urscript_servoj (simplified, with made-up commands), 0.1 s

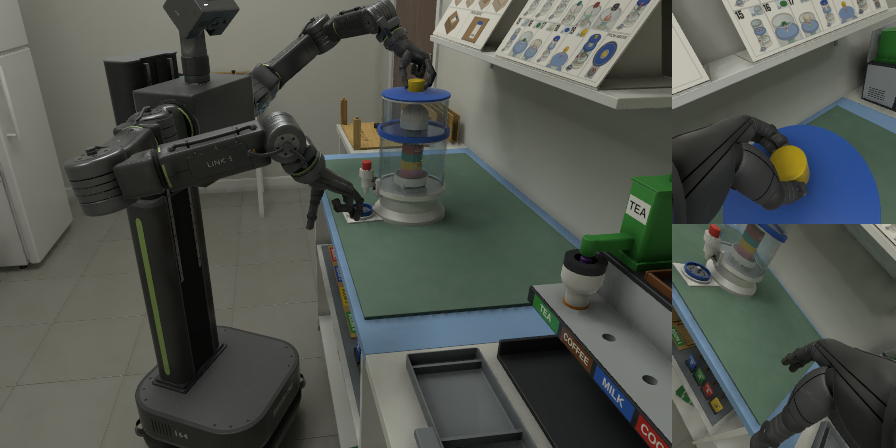R joints 95 71 -83 107 102 -64 -12, 499 -263 193, 0 1 -100, 67 74 1, 81, tips 13 -7 104, 20 86 105, 5 86 105, -9 34 55, -18 33 50. L joints 144 56 -121 103 99 -62 72, 539 223 358, 12 -42 -90, -96 -30 1, 33, tips 15 -17 104, 21 -62 105, 5 -63 103, -9 -36 47, -18 -35 43. Torso joints 640. Base. Camera 814 -1079 603, -32 84 -43, 94 35 -1
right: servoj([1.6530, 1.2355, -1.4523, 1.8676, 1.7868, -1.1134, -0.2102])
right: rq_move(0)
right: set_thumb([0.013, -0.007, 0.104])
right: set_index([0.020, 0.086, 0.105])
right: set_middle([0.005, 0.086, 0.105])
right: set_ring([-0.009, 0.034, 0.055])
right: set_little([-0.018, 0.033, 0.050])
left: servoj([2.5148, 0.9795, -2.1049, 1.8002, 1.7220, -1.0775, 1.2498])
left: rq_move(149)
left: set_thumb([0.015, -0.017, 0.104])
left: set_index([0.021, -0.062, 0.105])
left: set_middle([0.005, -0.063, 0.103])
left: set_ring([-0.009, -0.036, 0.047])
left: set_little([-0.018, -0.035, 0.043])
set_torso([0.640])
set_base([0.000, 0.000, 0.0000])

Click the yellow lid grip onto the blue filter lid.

right: servoj([1.6549, 1.2272, -1.4520, 1.8586, 1.7875, -1.1177, -0.2101])
right: rq_move(1)
right: set_thumb([0.013, -0.008, 0.105])
right: set_index([0.020, 0.085, 0.105])
right: set_little([-0.017, 0.033, 0.049])
left: servoj([2.4879, 0.9814, -2.1225, 1.8186, 1.7039, -1.0599, 1.2682])
left: rq_move(196)
left: set_thumb([0.017, -0.055, 0.087])
left: set_index([0.018, -0.042, 0.099])
left: set_middle([0.004, -0.043, 0.097])
set_torso([0.639])
